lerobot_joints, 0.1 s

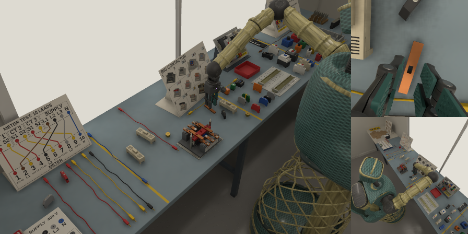R joints 112 6 57 100 -71 -58 90, 658 158 55, 0 0 -100, 14 99 0, 25. Torso joints 630. Base. Camera -259 1376 1298, 52 -53 -67, -71 -70 0
{"j1.pos": 111.5, "j2.pos": 6.1, "j3.pos": 57.0, "j4.pos": 99.5, "j5.pos": -70.9, "j6.pos": -58.1, "j7.pos": 89.9, "grip.pos": 23, "t1.pos": 629.6, "forward.pos": 0.0, "left.pos": 0.0, "turn_left.pos": 0.0}

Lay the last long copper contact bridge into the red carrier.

{"j1.pos": 110.0, "j2.pos": 5.5, "j3.pos": 56.0, "j4.pos": 99.0, "j5.pos": -72.3, "j6.pos": -56.8, "j7.pos": 90.3, "grip.pos": 23, "t1.pos": 630.2, "forward.pos": 0.0, "left.pos": 0.0, "turn_left.pos": 0.0}
